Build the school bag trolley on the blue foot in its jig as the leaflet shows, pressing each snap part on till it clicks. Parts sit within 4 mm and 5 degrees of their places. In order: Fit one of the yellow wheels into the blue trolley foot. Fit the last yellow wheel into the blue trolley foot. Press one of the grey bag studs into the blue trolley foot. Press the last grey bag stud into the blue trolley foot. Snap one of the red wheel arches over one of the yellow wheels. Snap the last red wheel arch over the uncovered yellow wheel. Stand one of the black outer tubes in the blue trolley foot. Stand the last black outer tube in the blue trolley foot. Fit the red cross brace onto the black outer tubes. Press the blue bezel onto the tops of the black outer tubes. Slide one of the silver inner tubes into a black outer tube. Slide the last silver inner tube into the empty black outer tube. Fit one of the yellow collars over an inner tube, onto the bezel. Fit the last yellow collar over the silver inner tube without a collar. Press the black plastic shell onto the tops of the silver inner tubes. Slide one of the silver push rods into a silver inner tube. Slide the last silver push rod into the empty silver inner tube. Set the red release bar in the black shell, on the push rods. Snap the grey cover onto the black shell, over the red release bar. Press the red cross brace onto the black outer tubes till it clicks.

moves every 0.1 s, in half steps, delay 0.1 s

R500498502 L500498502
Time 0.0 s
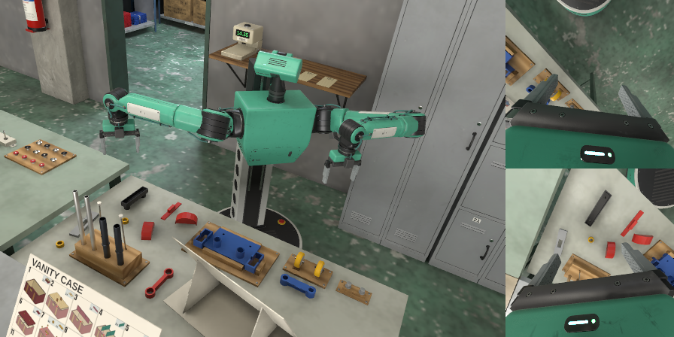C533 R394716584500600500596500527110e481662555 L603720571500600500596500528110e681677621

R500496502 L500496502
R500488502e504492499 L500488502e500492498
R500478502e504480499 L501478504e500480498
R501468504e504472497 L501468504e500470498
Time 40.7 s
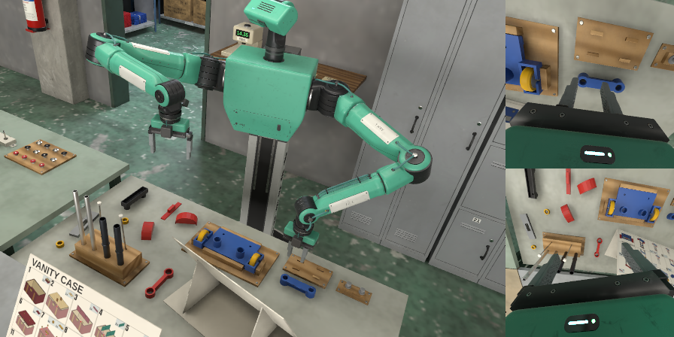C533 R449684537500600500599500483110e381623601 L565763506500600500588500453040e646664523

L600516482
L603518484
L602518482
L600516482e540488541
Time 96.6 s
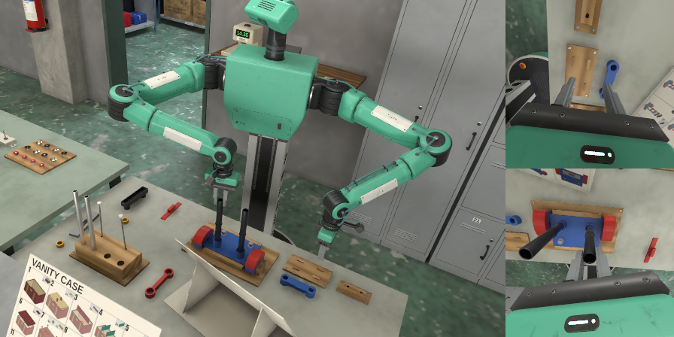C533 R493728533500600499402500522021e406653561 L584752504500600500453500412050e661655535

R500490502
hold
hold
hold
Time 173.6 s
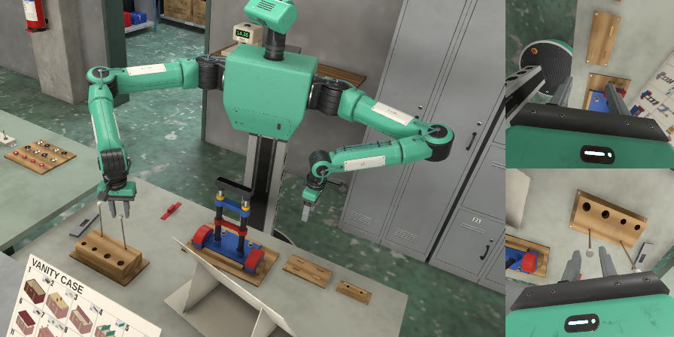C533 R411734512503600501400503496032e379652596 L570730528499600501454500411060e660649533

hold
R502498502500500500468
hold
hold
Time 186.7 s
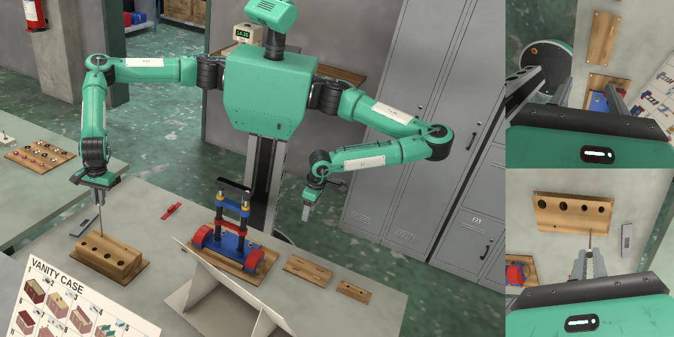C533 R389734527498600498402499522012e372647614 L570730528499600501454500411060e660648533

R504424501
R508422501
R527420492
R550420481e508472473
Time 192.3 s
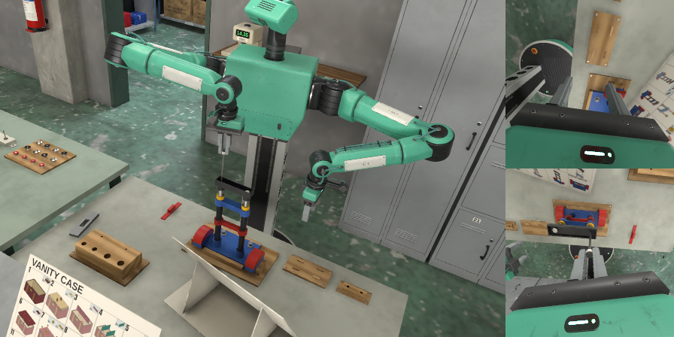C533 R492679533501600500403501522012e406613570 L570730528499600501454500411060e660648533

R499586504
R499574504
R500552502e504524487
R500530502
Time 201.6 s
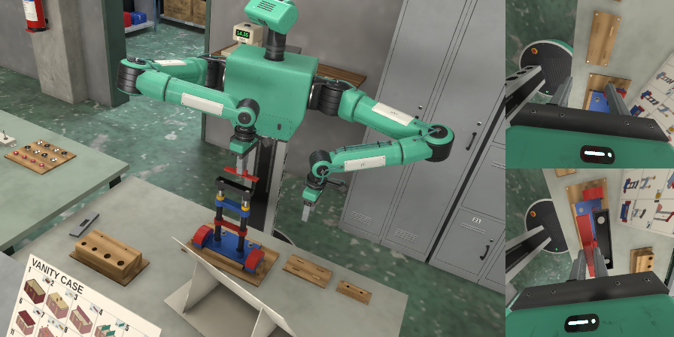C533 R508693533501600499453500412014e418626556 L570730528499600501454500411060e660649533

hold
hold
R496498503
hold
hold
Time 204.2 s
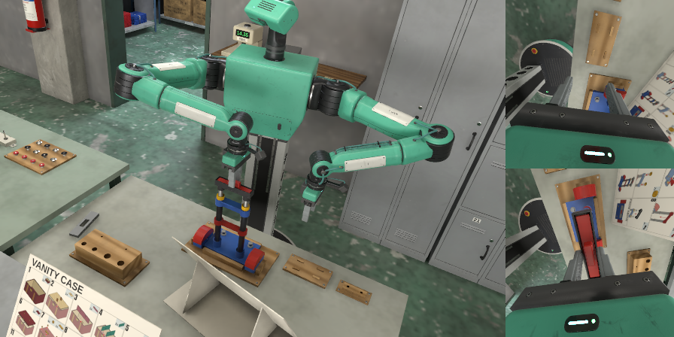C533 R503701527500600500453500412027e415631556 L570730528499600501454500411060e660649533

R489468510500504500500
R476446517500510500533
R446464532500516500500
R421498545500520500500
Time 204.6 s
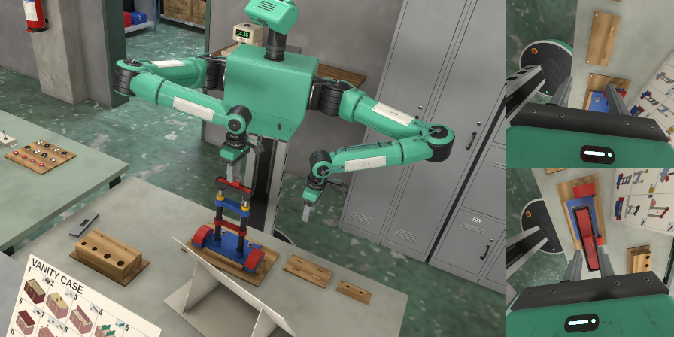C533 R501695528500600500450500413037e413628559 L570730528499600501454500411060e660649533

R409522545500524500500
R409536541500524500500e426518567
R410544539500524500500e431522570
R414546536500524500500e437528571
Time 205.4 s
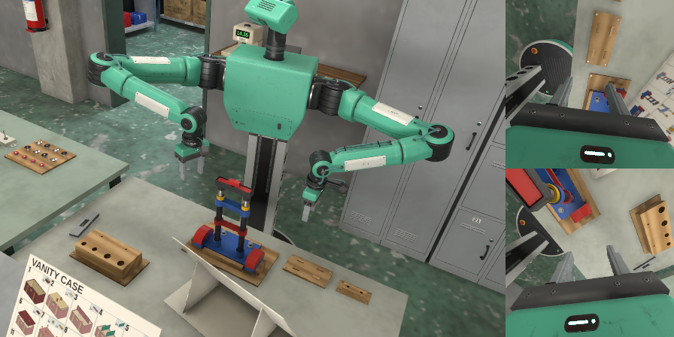C533 R463710544500600499424499436060e383636589 L570730528499600501454500411060e660649533

R415556526500524502500e466526573
R414556524500524502500
R416556522500524500500
R414558522500524500500
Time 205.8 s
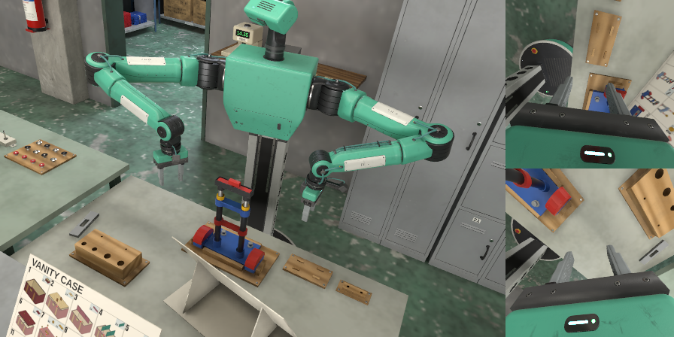C533 R445722549500600499413500451060e375643607 L570730528499600501454500411060e660649533

R416556520498524502500
R416556518500522502500e489516554
R415558516500522500500e492512547
R415556514498524500500
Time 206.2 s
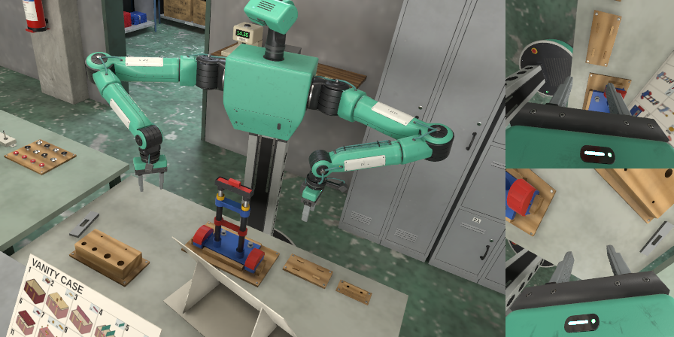C533 R426735554500600500406500467060e371649622 L570730528499600501454500411060e660649533

R415556514500524502500
R415554512500524502500
R415556512500524502500
R415556510498524500500
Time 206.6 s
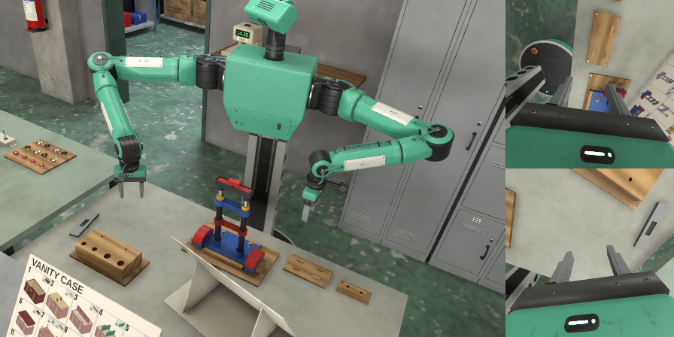C533 R407748556500600500401500485060e370652631 L570730528499600501454500411060e660649533

R414554508498524500500
R414552506500522502500e501508492
R413550502500522502500e502508484
R411550498498524500500e502510484
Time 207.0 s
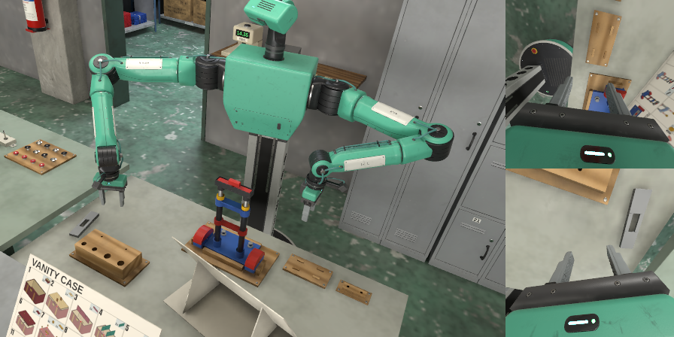C533 R387761558500600500400500503060e370654633 L570730528499600501454500411060e660649533

R411548500498524500500
R413542496500522502500
R426532494500518502500
R444522492498514502500
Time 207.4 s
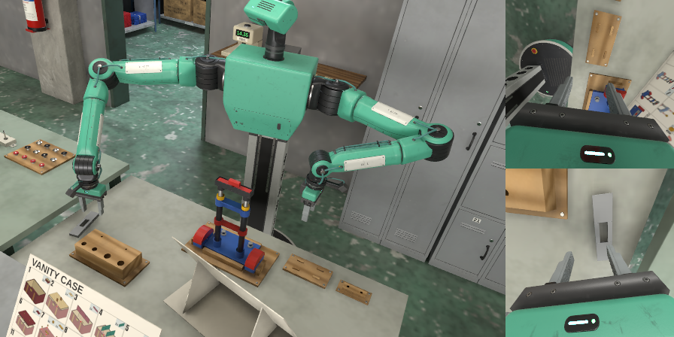C533 R367772557500600500402500521060e370658629 L570730528499600501454500411060e660649533

R471508496498508500500
R492500501
hold
R502496502500500502500
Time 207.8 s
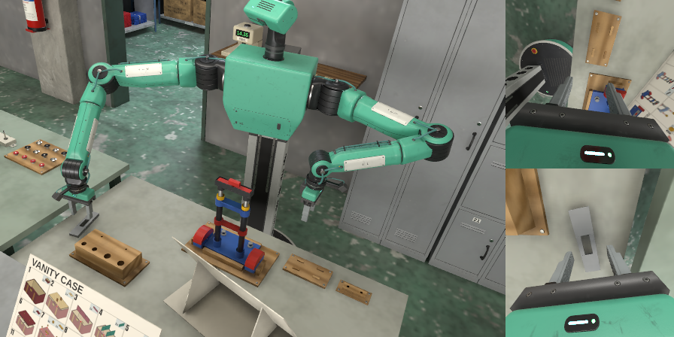C533 R359776556500600500404500527060e371660627 L570730528499600501454500411060e660649533

hold
R502498500
hold
hold
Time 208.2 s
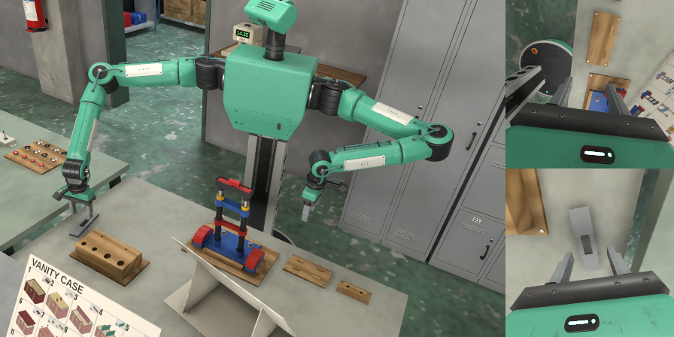C533 R360776556499600500404499527060e371660626 L570730528499600501454500411060e660649533

hold
R504496501
hold
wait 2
R506524499500498500500
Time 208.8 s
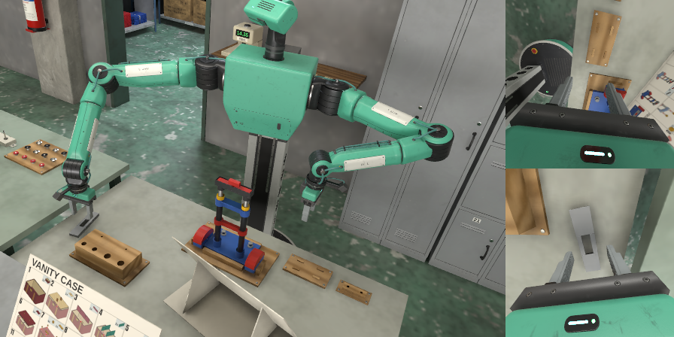C533 R360775556499600500404499527060e371660626 L570730528499600501454500411060e660649533

R510550497500498498500
R508550499500498498500
R502536500
R500518502
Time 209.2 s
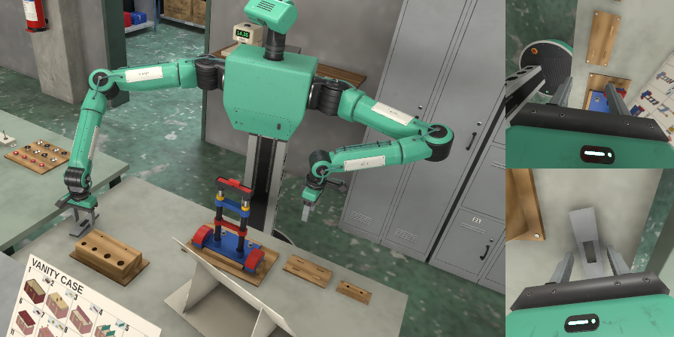C533 R361785555500600500403500526060e372664622 L570730528499600501454500411060e660649533

hold
hold
R502498502500500500460
R502498500500500500460
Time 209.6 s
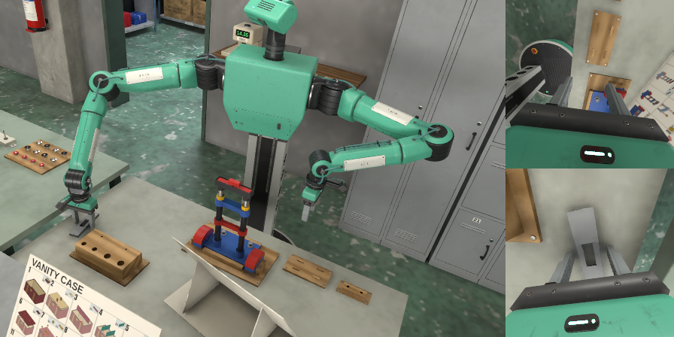C533 R361786555500600500403500526058e372665621 L570730528499600501454500411060e660649533

R502498500500500500460
R502498502500500502490
R502498502500500502490
R502498502500500500490
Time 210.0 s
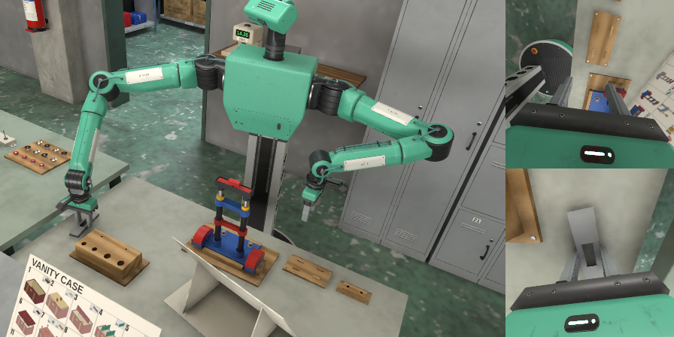C533 R361787555500600500403500526036e372666621 L570730528499600501454500411060e660649533

hold
hold
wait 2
R502460500500494500500
R506422497500486500500
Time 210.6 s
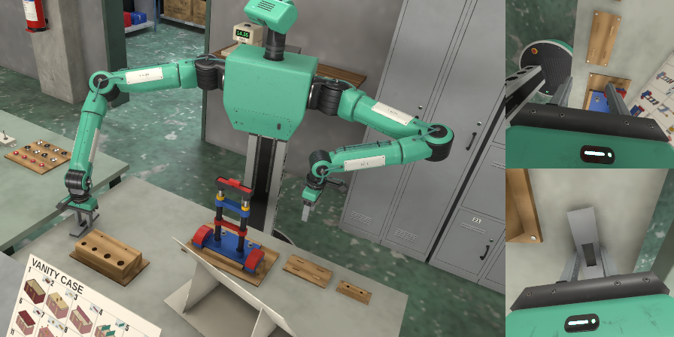C533 R361787555500600500403500526036e372666621 L570730528499600501454500411060e660649533

R515402494500482500500e490454530
R527398490500480500500
R538402483500480500500
R550406479502478498500
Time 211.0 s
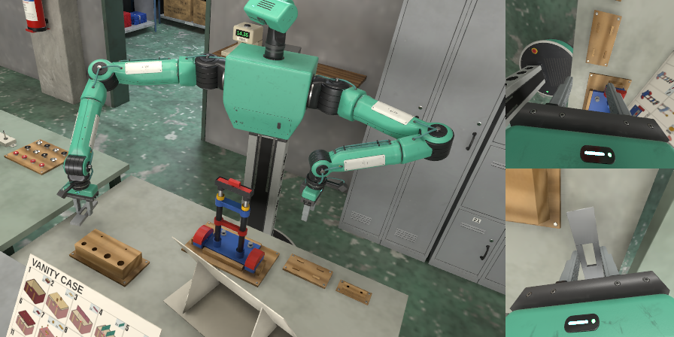C533 R364767553500600499401500514036e370656629 L570730529499600501454500411060e660648533

R559412476502478498500
R567418473500478500500
R573424474500478500500
R577428473502480500500e501480478 Le497500496
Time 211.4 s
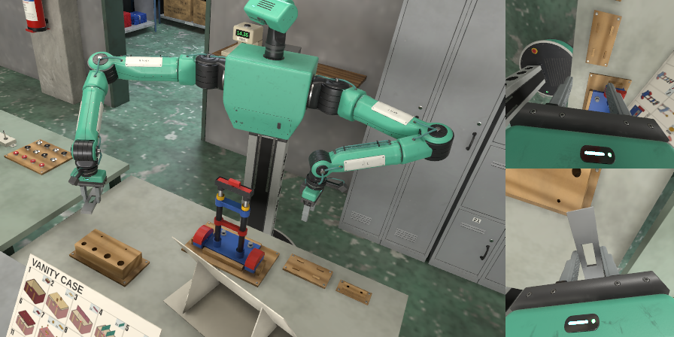C533 R376748548500600499400500497036e370651632 L570730528499600501454500411060e660648533

R583432472500480500500e500480470
R587438474500478498500e505484465
R588440476500478498500e505482463
R590442477500478500500
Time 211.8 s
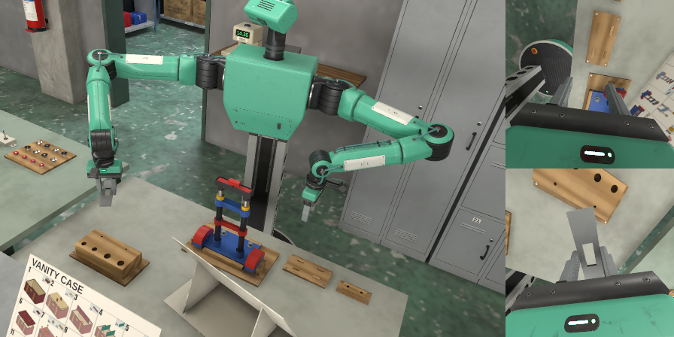C533 R394733542500600500402500481036e370647627 L570730528499600501454500411060e660648533

R592444479502478500500
R594446481502480500500
R596448481500480500500
R595450483500478498500e518476439
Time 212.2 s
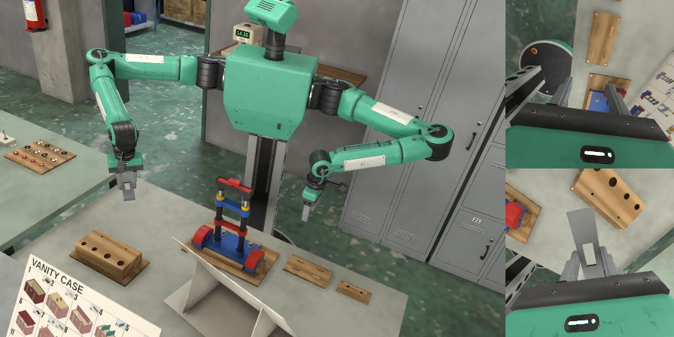C533 R414721537499600500406500465036e372643617 L570730528499600501454500411060e660649533

R595450485500478498500e521472436
R597452487500478500500e525476432
R597454489500478500500e529474431
R600454490500478498500
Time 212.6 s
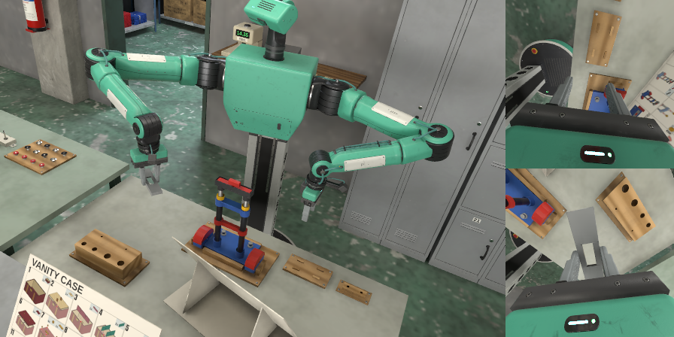C533 R435711533499600500413499450036e376638604 L570730528499600501454500411060e660648533

R598456492500480498500
R600456494500480500500
R600458496500478500500
R600460496500478498500e553470430
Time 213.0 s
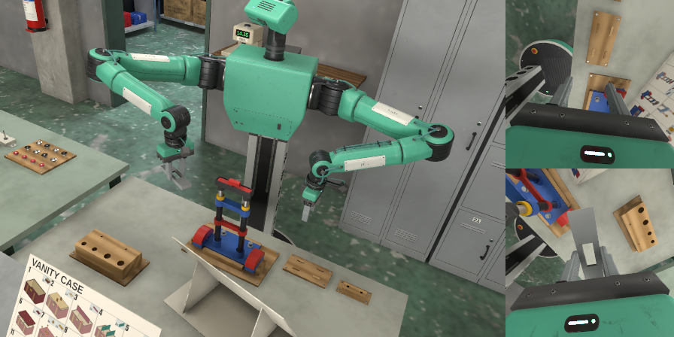C533 R456701531499600500423500436036e384632589 L570730528499600501454500411060e660649533

R603462500500478498500
R603466502500478500500
R602470504500478500500
R602474508500480498500
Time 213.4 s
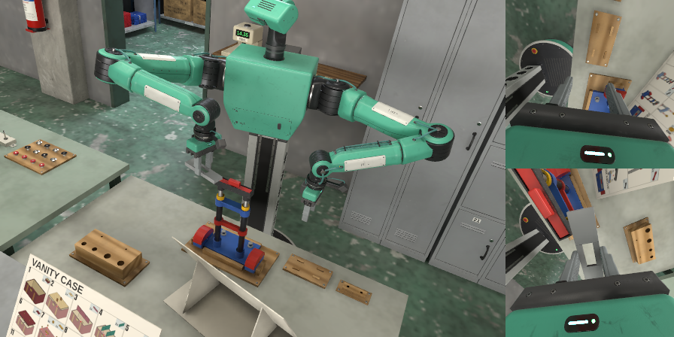C533 R479693530499600500435500424036e397626573 L570730528499600501454500411060e660648533

R605486514500480498500e578484439
R599500515500480500500
R575520514500482500500
R542534512500486498500
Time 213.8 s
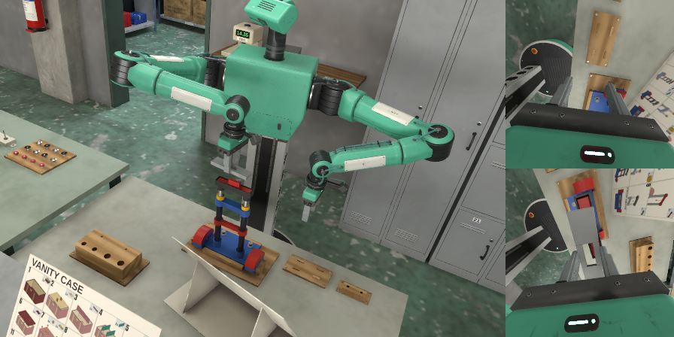C533 R502690532499600500447500415036e414623559 L570730528499600501454500411060e660648533

R515526508
R501508504498498498500
hold
hold
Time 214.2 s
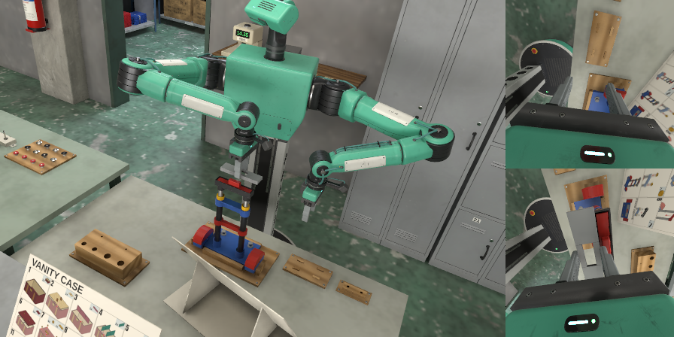C533 R508696533500600500453500412036e418626556 L570730528499600501454500411060e660648533

hold
hold
R496500503
R494500503
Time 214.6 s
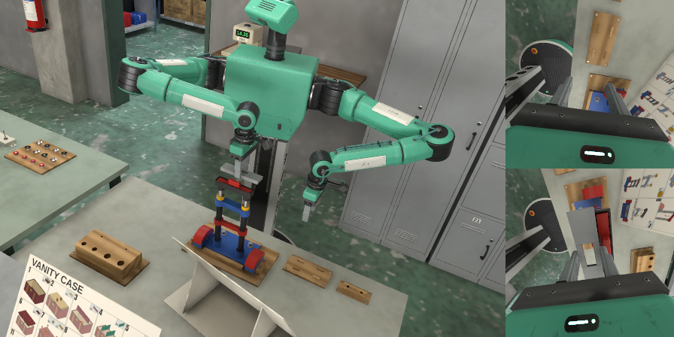C533 R508695533500600500453500412036e418625556 L570730528499600501454500411060e660648533

hold
hold
hold
R484500484
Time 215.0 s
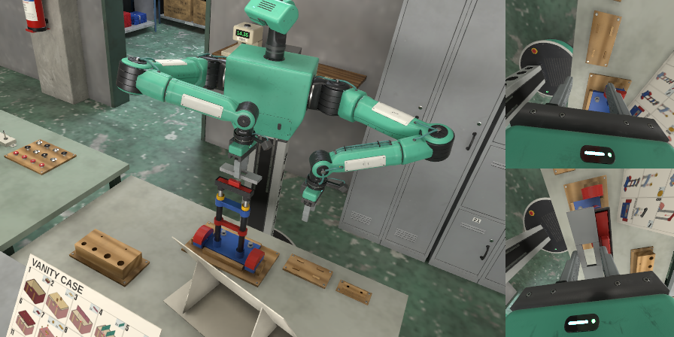C533 R507696533500600500453500412036e418626556 L570730528499600501454500411060e660648533

R469504466
R472510472
R486514486
R495516497
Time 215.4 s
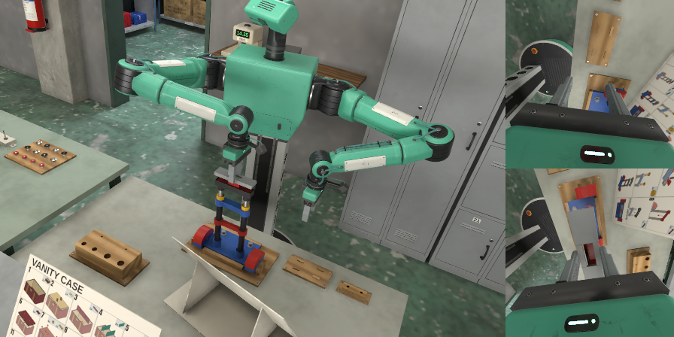C533 R503697528500600500453500412036e415627557 L570730528499600501454500411060e660648533

R500516502
R501510504
hold
hold
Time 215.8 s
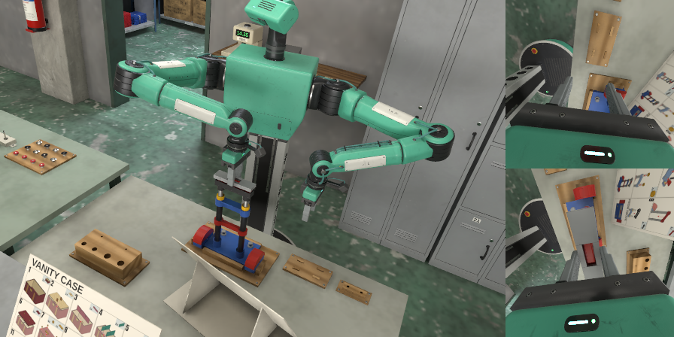C533 R503699527500600499453499412036e415629557 L570730528499600501454500411060e660648533

hold
R504492512
R509478523
R517476532
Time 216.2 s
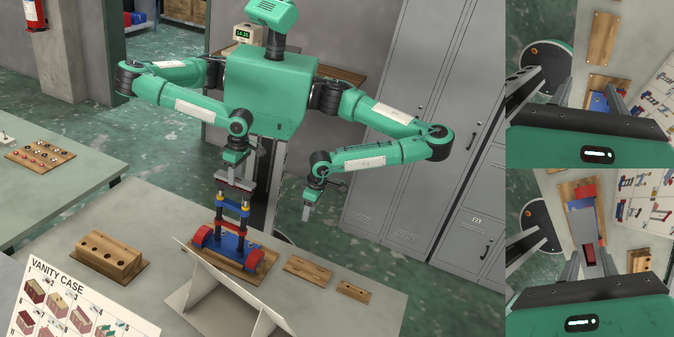C533 R503698528500600500453500412036e415629557 L570730528499600501454500411060e660649533

R519484536
R511494525
hold
hold
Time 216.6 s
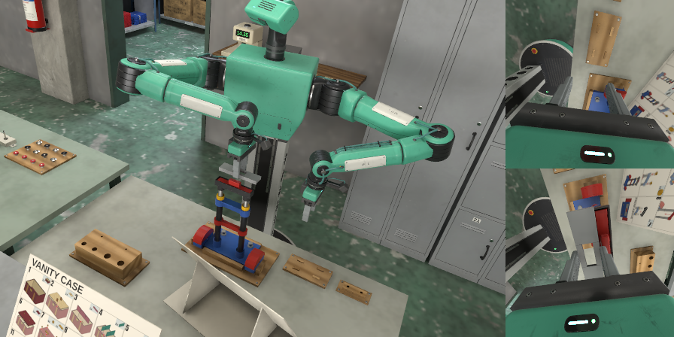C533 R507696534500600499453499412036e417626556 L570730528499600501454500411060e660648533

hold
R487500482
R477502463e491504505
R478508471
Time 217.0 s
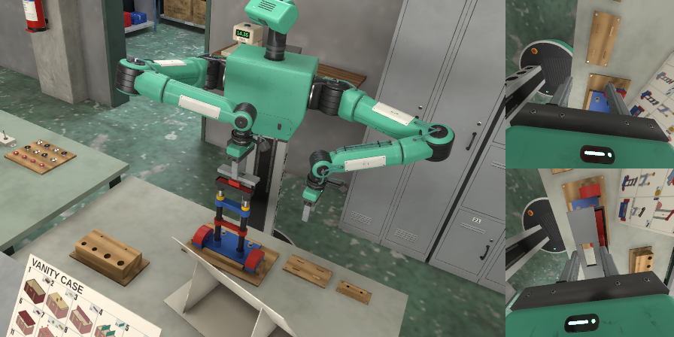C533 R505696531500600500453500412036e417627556 L570730528499600501454500411060e660648533

R488512486
R495516495
R498516500
R499510504
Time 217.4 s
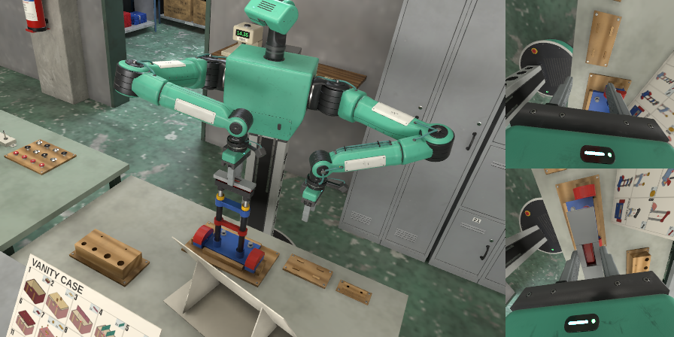C533 R503699527500600500453500412036e416628557 L570730528499600501454500411060e660649533

R499506504
hold
hold
hold
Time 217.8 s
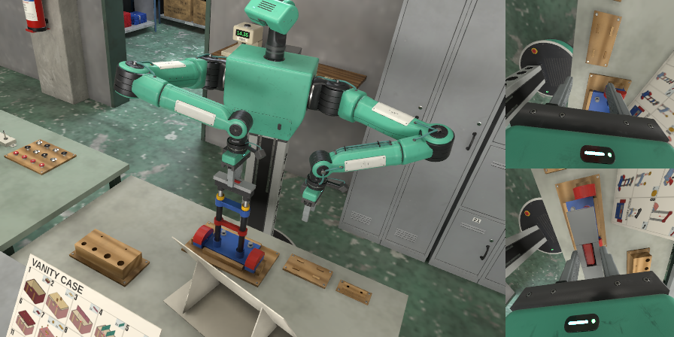C533 R503701527500600500453500412036e415629557 L570730528499600501454500411060e660649533

R501504504
R500512502
R500516500
R498518502
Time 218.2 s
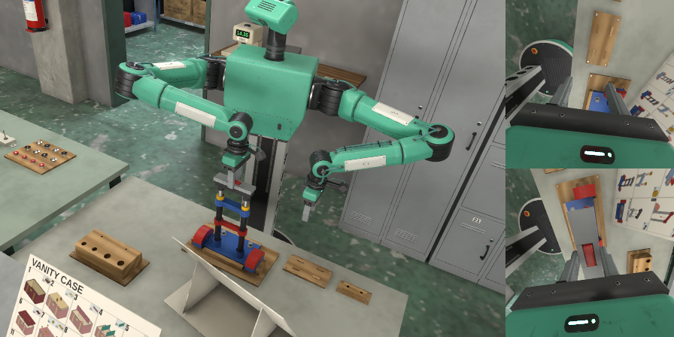C533 R503702527500600500453500412036e416630556 L570730528499600501454500411060e660649533

R498520502
R498526502
R498526502
hold
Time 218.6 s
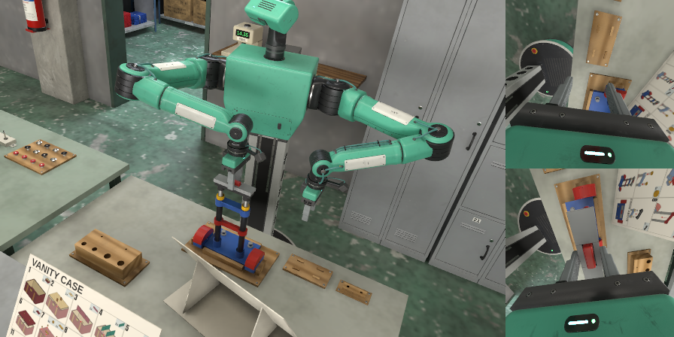C533 R503703527500600499453499412036e416631556 L570730529499600501454500411060e660649533

hold
hold
R498508502
R498496502
R498492502
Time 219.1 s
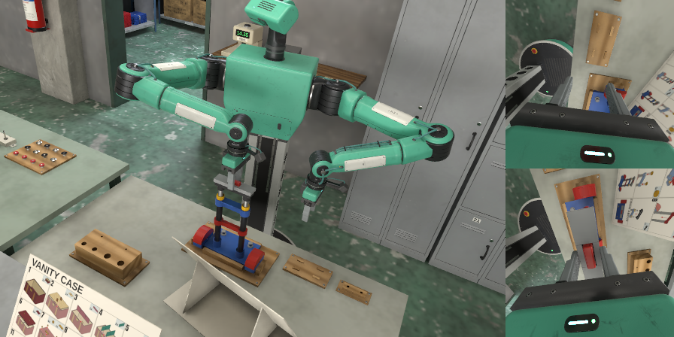C533 R503703527500600500453500412036e416631556 L570730528499600501454500411060e660649533

hold
hold
hold
hold
